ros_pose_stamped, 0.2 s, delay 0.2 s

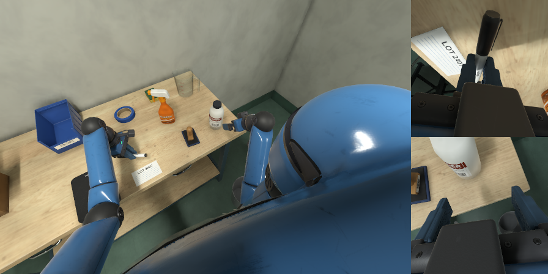R 429 -422 141, 64 -9 -77, -17 -98 -2, 94. L 585 47 62, -14 -24 -96, 86 -51 0, 15. Camera 90 -39 755, 47 -30 -83, -54 -84 0
right_pose: {position: {x: 0.4292, y: -0.4224, z: 0.1405}, orientation: {x: 0.936, y: -0.086, z: 0.342, w: 0.018}}
right_gripper: {position: 0.0938}
left_pose: {position: {x: 0.5850, y: 0.0473, z: 0.0625}, orientation: {x: 0.859, y: 0.492, z: -0.121, w: 0.069}}
left_gripper: {position: 0.0155}

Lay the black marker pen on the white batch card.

right_pose: {position: {x: 0.4292, y: -0.4224, z: 0.1406}, orientation: {x: 0.935, y: -0.086, z: 0.342, w: 0.018}}
left_pose: {position: {x: 0.5541, y: 0.0400, z: 0.0595}, orientation: {x: 0.811, y: 0.568, z: -0.114, w: 0.080}}
left_gripper: {position: 0.0002}
